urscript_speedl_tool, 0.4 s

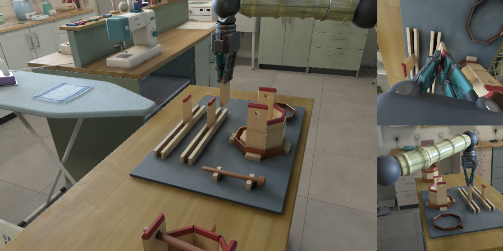R 107 346 970, -1 100 0, 84 1 -55, 9. Camera 532, -2 48 88, 100 5 0

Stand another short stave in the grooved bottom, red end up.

speedl(in_tool([-0.109, 0.195, 0.033, 0.00, 0.00, 1.22]), a=5)
rq_move(255)
